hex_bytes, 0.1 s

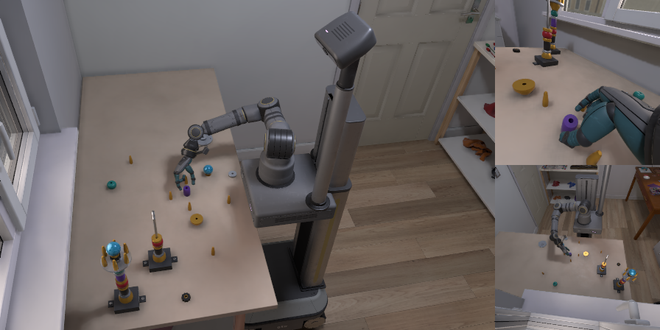R -177 1404 1291, 28 87 -42, -83 0 -55, 29, tips 13 10 104, 12 68 105, 6 37 62. Base. Camera 1453, 3 70 71, 100 -5 0

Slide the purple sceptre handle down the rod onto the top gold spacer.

7ED809818800800800B6B80081A8008007E6800800800800800800800
